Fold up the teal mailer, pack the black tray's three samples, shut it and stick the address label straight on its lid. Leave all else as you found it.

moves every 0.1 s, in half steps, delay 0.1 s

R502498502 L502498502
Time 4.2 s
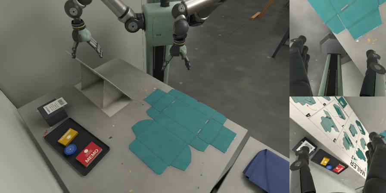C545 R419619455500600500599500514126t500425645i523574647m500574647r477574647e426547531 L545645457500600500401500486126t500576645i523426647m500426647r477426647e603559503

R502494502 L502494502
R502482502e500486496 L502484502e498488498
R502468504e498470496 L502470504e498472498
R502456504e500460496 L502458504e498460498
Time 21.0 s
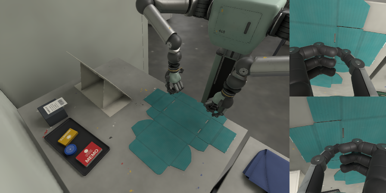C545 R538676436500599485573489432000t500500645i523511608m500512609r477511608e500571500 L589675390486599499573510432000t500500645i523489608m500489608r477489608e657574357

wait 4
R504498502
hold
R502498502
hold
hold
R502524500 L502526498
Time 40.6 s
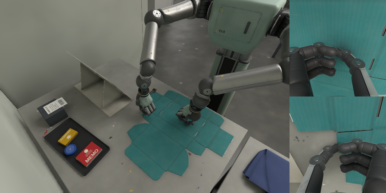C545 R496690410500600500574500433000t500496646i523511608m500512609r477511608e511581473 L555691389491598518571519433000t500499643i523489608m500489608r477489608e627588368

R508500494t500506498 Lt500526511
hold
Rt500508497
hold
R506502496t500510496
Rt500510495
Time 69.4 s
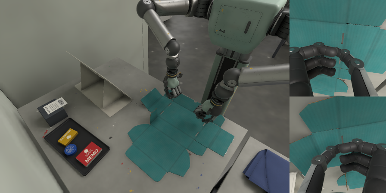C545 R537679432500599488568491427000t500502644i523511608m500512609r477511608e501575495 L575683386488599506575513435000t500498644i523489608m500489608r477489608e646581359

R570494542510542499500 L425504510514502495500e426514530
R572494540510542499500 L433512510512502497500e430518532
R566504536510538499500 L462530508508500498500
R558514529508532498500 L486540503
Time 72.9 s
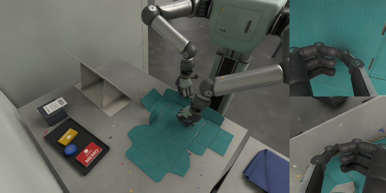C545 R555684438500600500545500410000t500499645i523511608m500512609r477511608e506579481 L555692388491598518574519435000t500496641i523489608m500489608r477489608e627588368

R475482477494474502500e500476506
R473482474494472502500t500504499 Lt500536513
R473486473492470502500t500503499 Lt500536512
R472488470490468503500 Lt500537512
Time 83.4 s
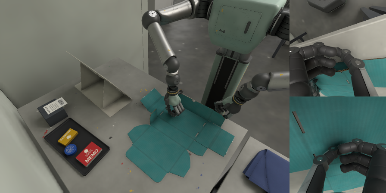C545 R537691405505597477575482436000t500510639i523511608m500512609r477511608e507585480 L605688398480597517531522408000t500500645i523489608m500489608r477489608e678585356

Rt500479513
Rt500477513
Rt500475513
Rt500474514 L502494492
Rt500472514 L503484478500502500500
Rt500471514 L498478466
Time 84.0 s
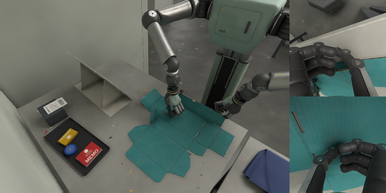C545 R537691405505597477575481436000t500509640i523511608m500512609r477511608e507585480 L605687397480597517531522408000t500500645i523489608m500489608r477489608e678584356

Rt500470513 L490478455e508476500
Rt500469513e511512481 L479478453500498498500
Rt500469513 L466476454500492494500
Rt500467513 L456476466498486492500
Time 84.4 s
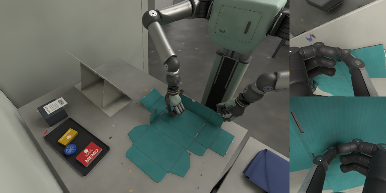C545 R537691405505597477575481436000t500507641i523511608m500512609r477511608e507584480 L603682388481597517531522408000t500500645i523489608m500489608r477489608e679580356

Rt500467513 L447478477498486492500
Rt500466513 L440480491498486492500
Rt500466512 L440484505496486492500
Rt500465512 L443490519496484492500
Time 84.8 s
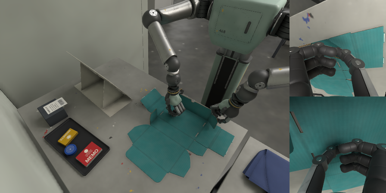C545 R538690404505597477575481436000t500505642i523511608m500512609r477511608e507584479 L592677383485598514542519411000t500500645i523489608m500489608r477489608e667577356

Rt500465512 L448496529498480492500
Rt500464512 L456500538498476494500
L468504540498474494500e441502515
L478508543498476494500e449502513
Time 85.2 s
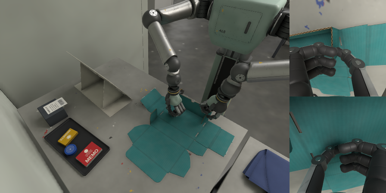C545 R538690404505597477575481437000t500503642i523511608m500512609r477511608e507584479 L581676388489599510556515418000t500501645i523489608m500489608r477489608e652577358

Rt500465512 L486510539498478494500e453506515
L492512536500480494500
L498512532500484496500
L503510526498488496500t500499499
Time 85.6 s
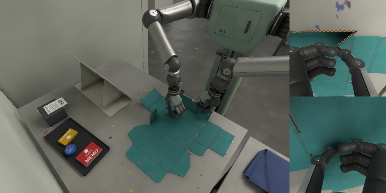C545 R538690404505597477575481437000t500502642i523511608m500512609r477511608e507584479 L577678397492599507569511429000t500501645i523489608m500489608r477489608e642578360

L503508518498490498500
L503506512500492498500t500498499
L502504506t500499500
L494498494502504500500
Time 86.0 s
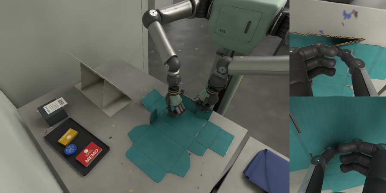C545 R538690404505597477575481437000t500502642i523511608m500512609r477511608e507584479 L578680402493600506575509435000t500500645i523489608m500489608r477489608e639579361

L483488473502514504500
L474480463502518506500
L468480464502518504500
L470472470500514502500
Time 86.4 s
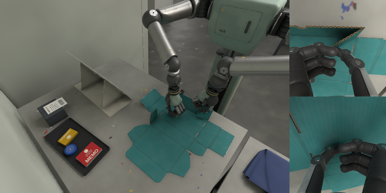C545 R538690404505597477575481436000t500502642i523511608m500512609r477511608e507584479 L575677398492599507569511429000t500500645i523489608m500489608r477489608e641578361

L475456475500510502500
L489442475500508502500e514460499
L499434476502508502500t500501500e520456499
Rt500465512 L503446482502506502500
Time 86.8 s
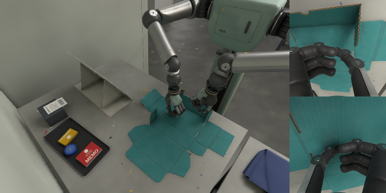C545 R538690404505597477575481437000t500502642i523511608m500512609r477511608e507584479 L570668392490599508563512423000t500499645i523489608m500489608r477489608e641572361

L502474492
hold
hold
hold
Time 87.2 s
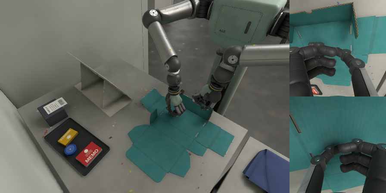C545 R538690404505597477575481436000t500502642i523511608m500512609r477511608e507584479 L571661390490599509560514422000t500500645i523489608m500489608r477489608e644568361

hold
Rt500465513
L498502500
hold
L498502498
Rt500464512 L498502498
Rt500464512
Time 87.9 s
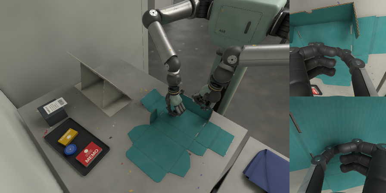C545 R538690404505597477575481437000t500502642i523511608m500512609r477511608e507584479 L571661390490599509561514422000t500500645i523489608m500489608r477489608e644568361

L498502492
L500510456498496498500
L503520418498490496500
L503524402500488496500
L503524400500488498500
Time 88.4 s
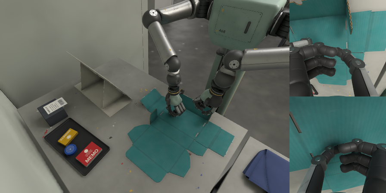C545 R538690404505597477575481437000t500502642i523511608m500512609r477511608e507584479 L571663381491599508564512424000t500500645i523489608m500489608r477489608e646569360

L504522398498488498500
L503522400498488498500e498506500
L501526402498488496500e486508503
Rt500465512 L501530410498488496500e478516505
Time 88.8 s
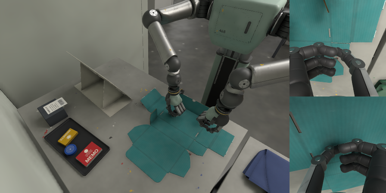C545 R538690404505597477575481437000t500502642i523511608m500512609r477511608e507584479 L573668359492599507570511430000t500500645i523489608m500489608r477489608e647571359

L500544432496492494500e472524506
L499558454492494494500e465532510
L495566480492496494500e465536510
L496564496492498494500e469534512
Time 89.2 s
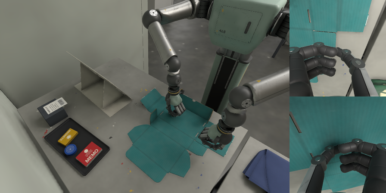C545 R538690404505597477575481437000t500502642i523511608m500512609r477511608e507584479 L573677343496600504575506435000t500500645i523489608m500489608r477489608e641577361

Rt500466512 L496558502494500494500
L496548504
L492532506
L487520509498500500500
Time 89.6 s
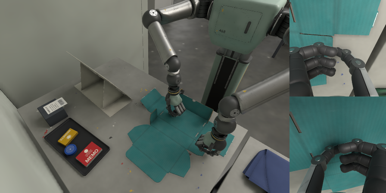C545 R538690404505597477575481437000t500502642i523511608m500512609r477511608e507584479 L573689343500600501576501435000t500500645i523489608m500489608r477489608e635584363

L481506513
Rt500467512 L481504517
R498538506504500502500 L485504513t500500501
Lt500497500
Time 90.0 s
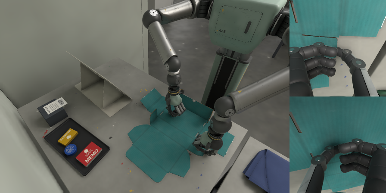C545 R538690404505597477575481436000t500502642i523511608m500512609r477511608e507584479 L570691345500600499576500435000t500503645i523489608m500489608r477489608e632585365

Rt500467511 L494504508
L494504506t500495499
Rt500468511 L494504506t500493498
Rt500468512 Lt500492497
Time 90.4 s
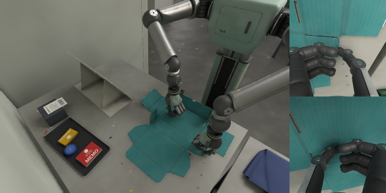C545 R538690404505597477575481437000t500502641i523511608m500512609r477511608e507584479 L570690345500600499576500435000t500505647i523489608m500489608r477489608e632585365

Lt500491496
Lt500491496
Lt500490496
L494500506t500489495
L494494508
L492486508t500489494
L489476509t500488494
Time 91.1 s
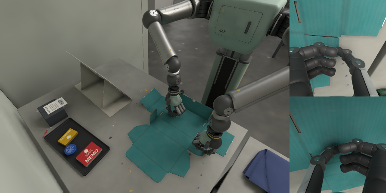C545 R538691404505597477575481437000t500502641i523511608m500512609r477511608e507584479 L570690345500600499576499435000t500503647i523489608m500489608r477489608e632584365

Rt500468513 L487470511t500488493
R498536508 L485470513t500487493
L481470517t500487492
L481472517504502502500t500487492
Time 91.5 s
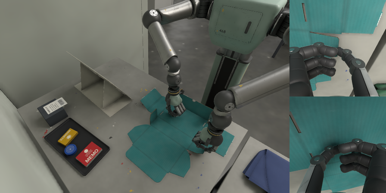C545 R538691404505597477575481437000t500502641i523511608m500512609r477511608e507584479 L569684346500600499576499435000t500503647i523489608m500489608r477489608e632581364

L500484500511502511500t500486492
L519498483519502519500t500487492
L525516475521500523500t500490494
L523528475517500521500t500503502e557524477
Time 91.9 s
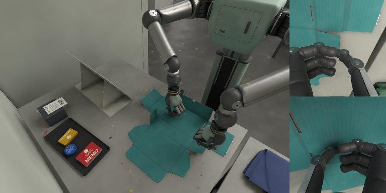C545 R538691404505597477575481437000t500503641i523511608m500512609r477511608e507584479 L569680345493600506575509435000t500493641i523489608m500489608r477489608e639580362

L515536483515500517500t500508505e537526490
Rt500466513 L509540488515500517500t500509506e530530494
L500538494513500515500t500507504
L494530502509500511500
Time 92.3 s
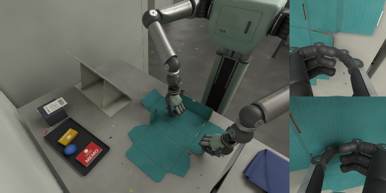C545 R538691404505597477575481437000t500503641i523511608m500512609r477511608e507584479 L573687342479596518573527437000t500496643i523489608m500489608r477489608e649585358

L481516513506500506500
L473506523
Rt500466513 L471490522496500498500
L479478519494500494500
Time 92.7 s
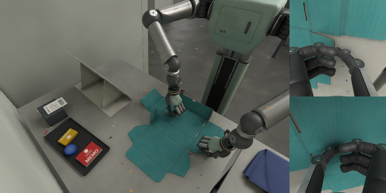C545 R538690404505597477575481437000t500502642i523511608m500512609r477511608e507584479 L570691344474594523571534438000t500500645i523489608m500489608r477489608e648590359

L479464517492500492500
L477458519493500490500
L471462524491500489500
L464466530491500489500
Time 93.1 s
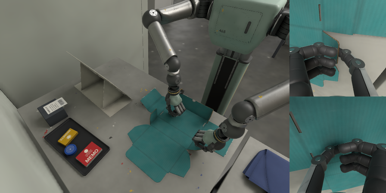C545 R538690404505597477575481437000t500503642i523511608m500512609r477511608e507584479 L565684348480596518573527437000t500501646i523489608m500489608r477489608e644585360

Rt500465512 L460476534493500490500t500499499
L458486536493500490500t500498499
L456498538493500490500
L458508536492500492500
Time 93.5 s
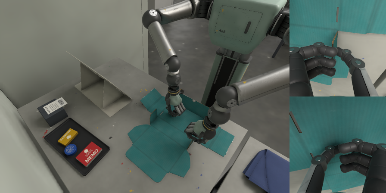C545 R538690404505597477575481437000t500503642i523511608m500512609r477511608e507584479 L557679355487599511575517436000t500501645i523489608m500489608r477489608e633581364

L464516532492500492500
L469522526492500492500t500498499
L473526523494500494500
L479526517496500496500t500498499
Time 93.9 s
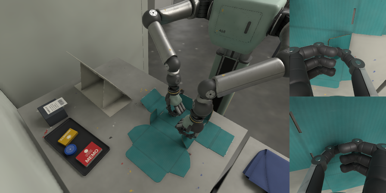C545 R538690404505597477575481437000t500503642i523511608m500512609r477511608e507584479 L549681362494600506575508435000t500500645i523489608m500489608r477489608e621582372

L485524511
Rt500466512 L490524507
L492522506500500500500
L494518504
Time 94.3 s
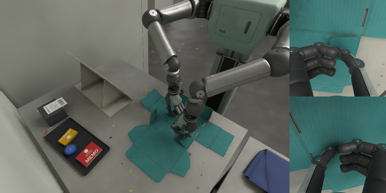C545 R538690404506597477575481437000t500503642i523511608m500512609r477511608e507584479 L546686365496600504576506435000t500499645i523489608m500489608r477489608e615586376

L496510502
Rt500467511 L500502500
L504484496e504482494
L509462490t500501501
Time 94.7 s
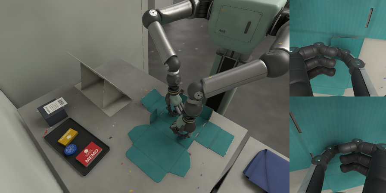C545 R538690404505597477575481437000t500503642i523511608m500512609r477511608e507584479 L545688366496600504576506435000t500499644i523489608m500489608r477489608e614587377

Rt500467512 L507450490502500502500
L508450492504500504500
L515450487506500506500
L523448477508500506500
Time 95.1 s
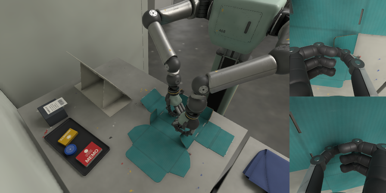C545 R538691404505597477575481437000t500502641i523511608m500512609r477511608e507584479 L547678364494600505575508435000t500499645i523489608m500489608r477489608e619580373

Rt500468513 L534450468508500506500
L538454464508500506500
L525476477
L506492492
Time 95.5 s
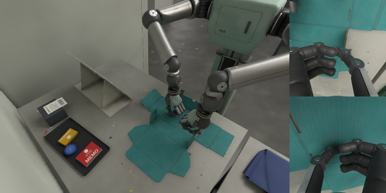C545 R538691404505597477575481437000t500502641i523511608m500512609r477511608e507584479 L553667358489599510575515436000t500500645i523489608m500489608r477489608e630575366

Rt500467513 L498500500500500500500
hold
hold
L540502492498500496500
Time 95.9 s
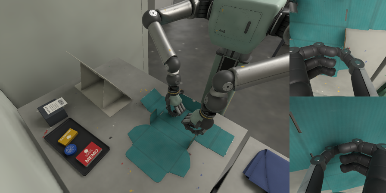C545 R538691404505597477575481437000t500503641i523511608m500512609r477511608e507584479 L554666358488599510575516435000t500500645i523489608m500489608r477489608e632574365

L583502485494500494500e568484472
Rt500466513 L601500482494500494500
L599500483494500494500
Rt500466513 L595502483494500494500
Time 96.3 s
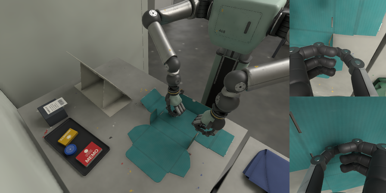C545 R538691404505597477575481437000t500503641i523511608m500512609r477511608e507584479 L569666356491599507575511435000t500500645i523489608m500489608r477489608e644572360

Rt500466513 L595502483494500492500
L595502483494500492500
L591508483496502492500e571492492
L579524486496502494500
